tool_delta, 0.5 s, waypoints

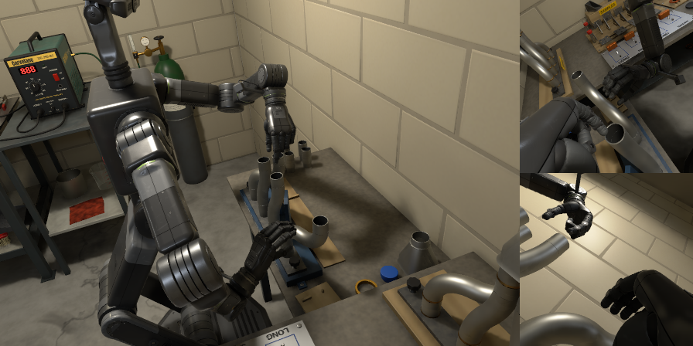R -24 708 785, 81 19 55, 9 -97 21, 50, tips 15 14 125, 21 80 126, 4 79 125, -12 79 121, -27 82 110. L -40 565 986, -20 98 -4, -26 -1 97, 36, tips 15 -11 124, 15 -82 125, 6 -43 75, -10 -40 66, -21 -39 60. Base. Camera 876, -7 53 84, 99 13 0

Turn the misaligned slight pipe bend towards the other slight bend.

R500500500500500500501t500499500i500500500m500500500r500501500l500500500 L496451514496506526501t500500500i500500500m500500500r500500500l500500500 B500500500
